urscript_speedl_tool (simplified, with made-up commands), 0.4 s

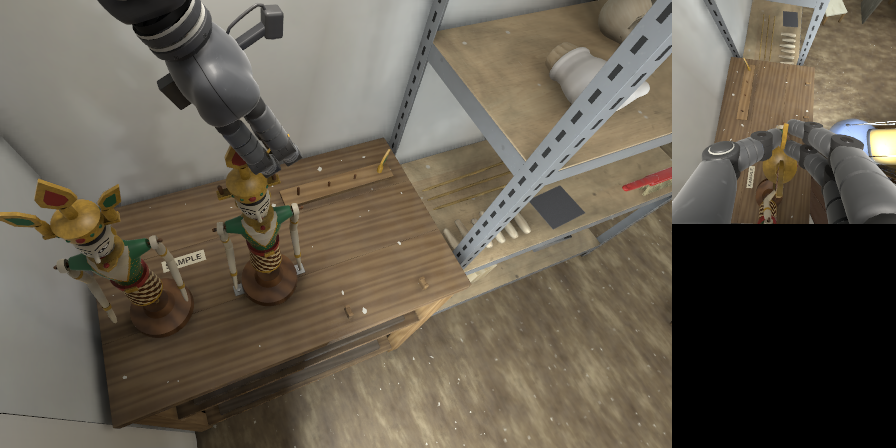R -45 387 329, 39 92 11, 41 -6 -91, 1, tips 0 -13 176, 15 12 178, -15 10 178. Base. Camera 801, 8 87 49, 100 -9 0

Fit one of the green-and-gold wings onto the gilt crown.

speedl(in_tool([-0.013, 0.002, 0.037, 0.00, 0.00, 0.00]), a=5)
rq_move(255)
set_thumb([0.000, 0.000, 0.000])
set_index([0.000, 0.000, 0.000])
set_middle([0.000, 0.000, 0.000])
set_base([0.000, 0.000, 0.000])
